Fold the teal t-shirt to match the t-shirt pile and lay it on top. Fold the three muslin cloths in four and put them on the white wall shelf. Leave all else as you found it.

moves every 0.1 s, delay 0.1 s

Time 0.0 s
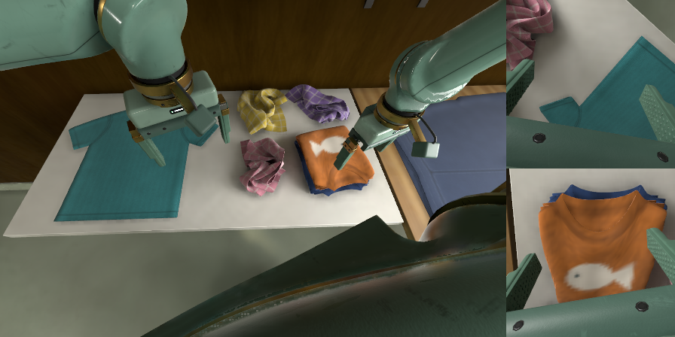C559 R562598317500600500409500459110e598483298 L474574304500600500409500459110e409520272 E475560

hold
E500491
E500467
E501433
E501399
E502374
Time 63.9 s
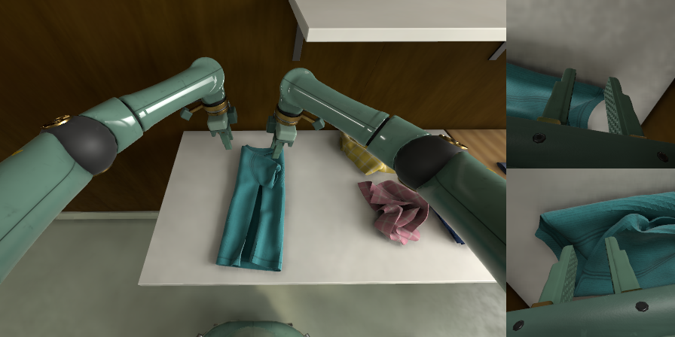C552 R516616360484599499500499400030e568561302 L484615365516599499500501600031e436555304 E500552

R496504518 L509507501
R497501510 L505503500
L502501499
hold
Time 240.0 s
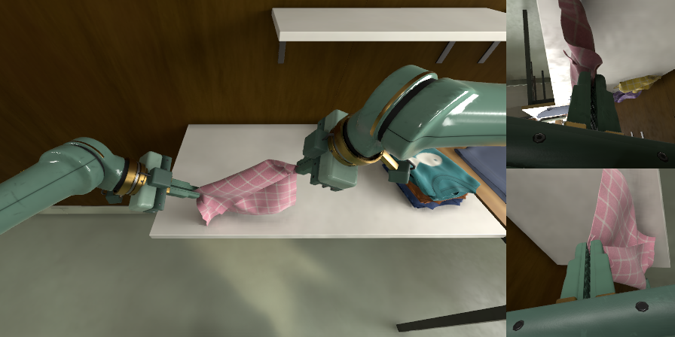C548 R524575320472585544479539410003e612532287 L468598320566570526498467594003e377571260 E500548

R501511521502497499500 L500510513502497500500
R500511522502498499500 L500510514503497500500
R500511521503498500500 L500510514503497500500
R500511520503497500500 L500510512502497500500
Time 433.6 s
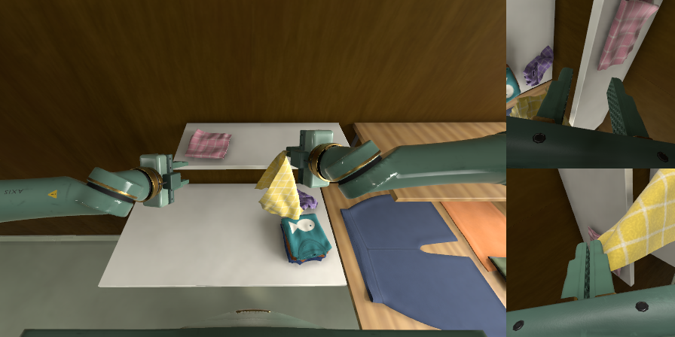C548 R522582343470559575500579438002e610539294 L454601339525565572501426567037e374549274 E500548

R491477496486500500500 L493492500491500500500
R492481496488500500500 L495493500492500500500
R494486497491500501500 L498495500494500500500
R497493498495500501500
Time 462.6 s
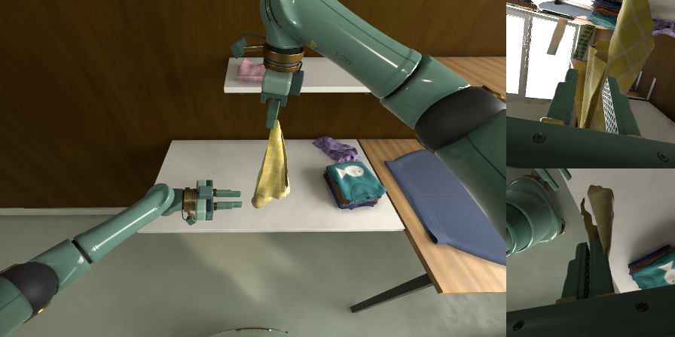C548 R510567346492600501517500599002e571540309 L491627336597521514485500599027e403596268 E500548

R500500499501497501500
hold
hold
hold
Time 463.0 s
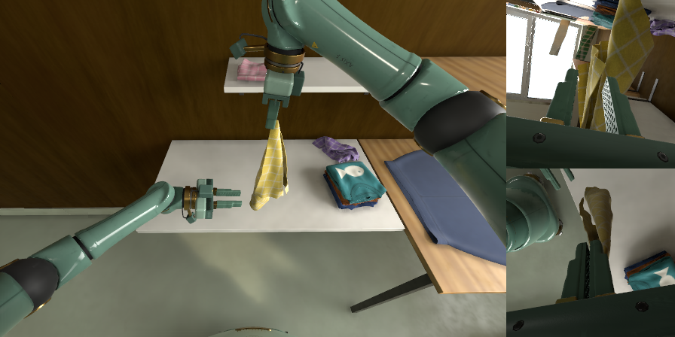C548 R510568345491600502515500599002e571541309 L492627336597521513487500599027e403595269 E500548

hold
hold
hold
hold
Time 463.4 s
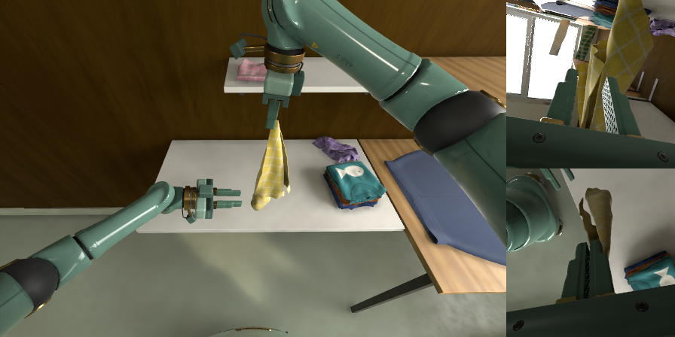C548 R510568345491600502515500599002e571541309 L492627336597521513487500599027e403595269 E500548

hold
hold
hold
hold
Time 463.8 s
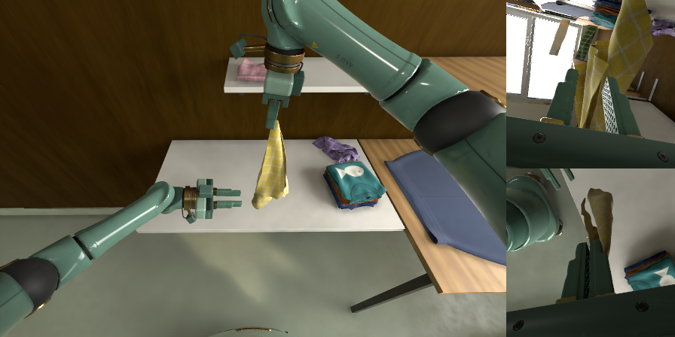C548 R510568345491600502515500599002e571541309 L492627336597521513487500599027e403595269 E500548

hold
hold
hold
hold
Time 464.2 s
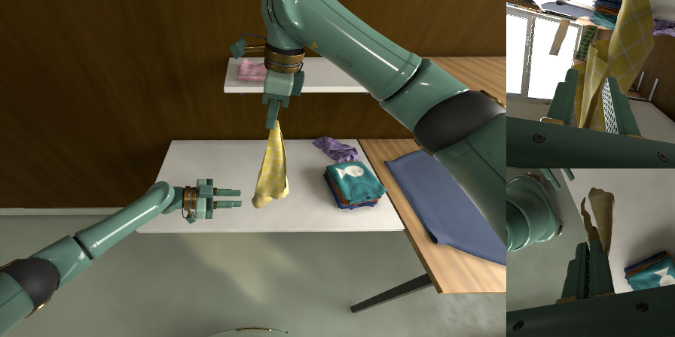C548 R510568345491600502515500599002e571541309 L492627336597521513487500599027e403595269 E500548

hold
hold
hold
hold
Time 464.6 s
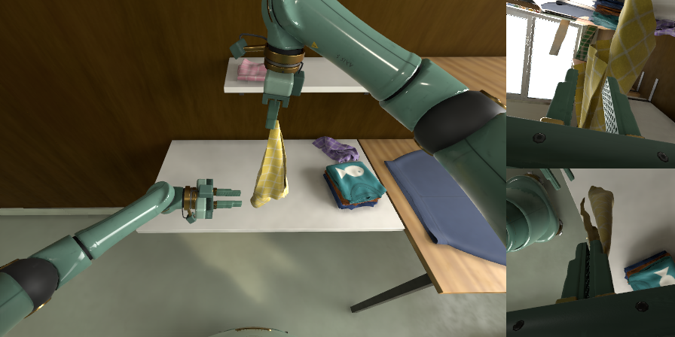C548 R510568345491600502515500599002e571541309 L492627336597521513487500599027e403595269 E500548

hold
hold
hold
hold
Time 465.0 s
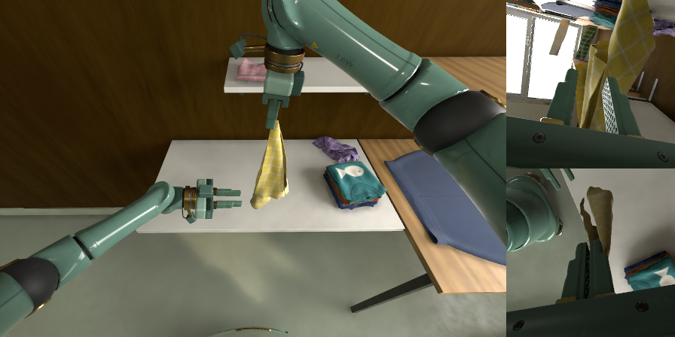C548 R510568345491600502515500599002e571541309 L492627336597521513487500599027e403595269 E500548

hold
hold
hold
hold
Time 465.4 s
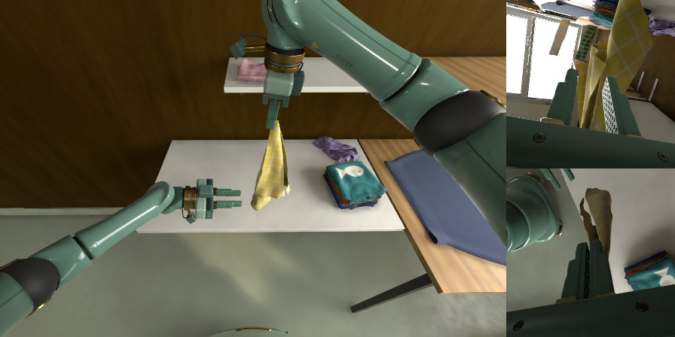C548 R510568345491600502515500599002e571541309 L492627336597521513487500599027e403595269 E500548

hold
hold
hold
L503499496500497500500
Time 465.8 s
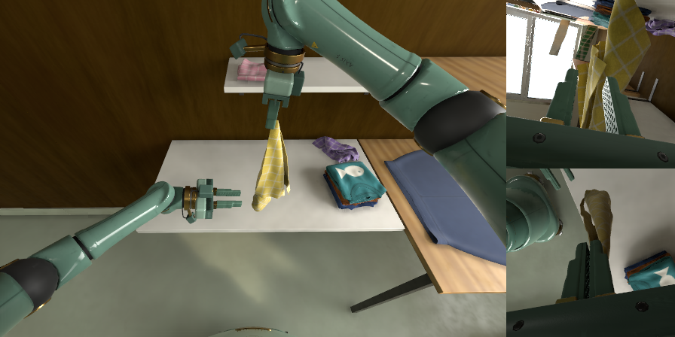C548 R510568345491600502515500599002e571541309 L492627336597521513487500599027e403595269 E500548

L506498492500493500500
L509497488500489500500
L511497486501487499500
L513496485501485499500
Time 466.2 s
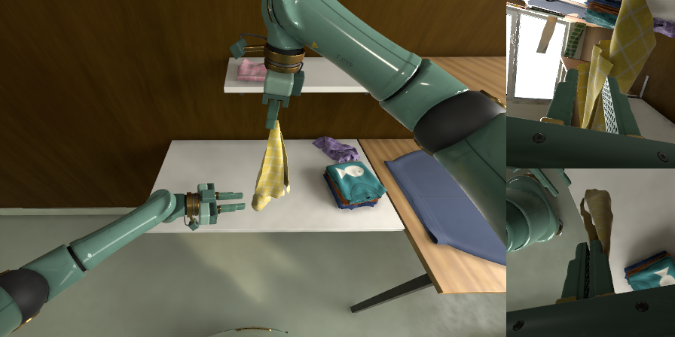C548 R510567345491600502515500599002e571541309 L495626332594520526473500596027e400597263 E500548

R500499500 L514496487500484499497
L514496489500485499500
L515495491501485499500
L516494493502485499500e495484523
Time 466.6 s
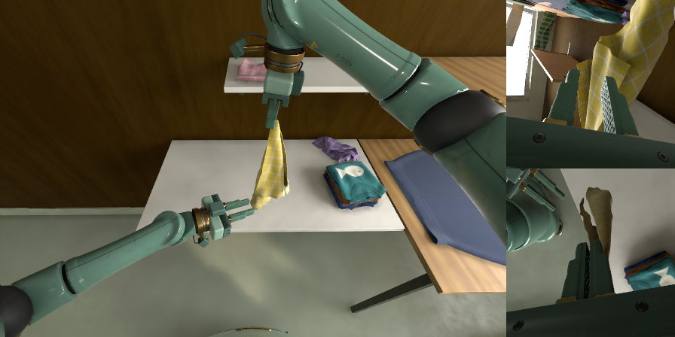C548 R510567346491600502515500599002e571541309 L501625327587519546453500588024e397596261 E500548

L515494495501485498500e502486526
L514497497500484499500e510495520
L515496499500485500500e517504512
L517496500500485501500e522511507
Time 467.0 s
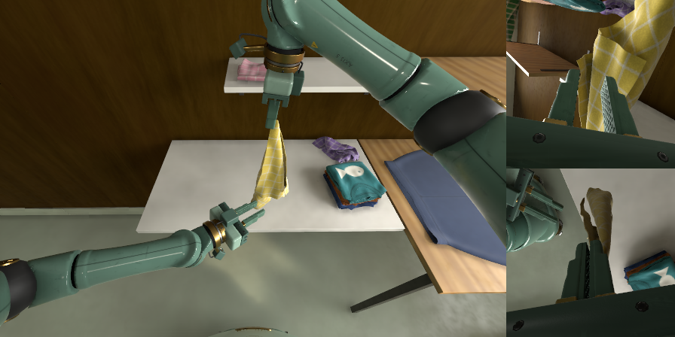C548 R510567346491600502515500599002e571541309 L507623326575517564435500576024e400594269 E500548

L518496501500485500497e526515503
L519497500500485500500e530517499
L519496501500485500500e533518496
L519496502500486500500
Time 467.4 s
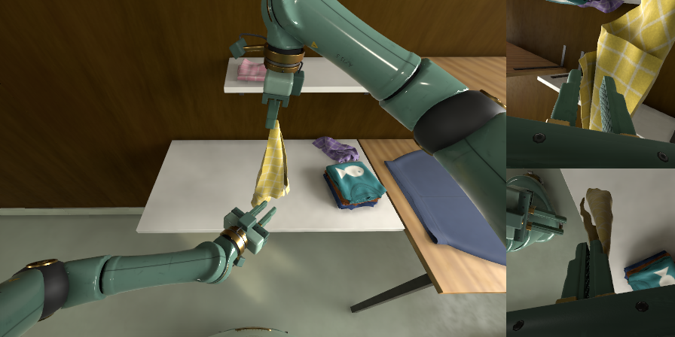C548 R510568346491600502515500599002e571541309 L515622326560518578421500561021e412600269 E500548

L519496504500486500500
L516497504500488500500
L512498503500491500500
L506498501
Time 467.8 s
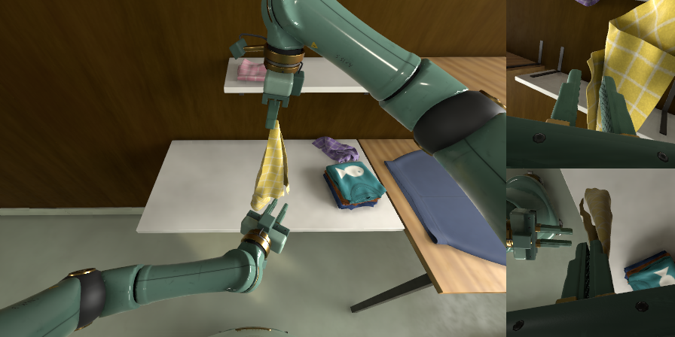C548 R510568346491600502515500599002e571541309 L521621328546518587412500547021e425606267 E500548

hold
hold
hold
hold
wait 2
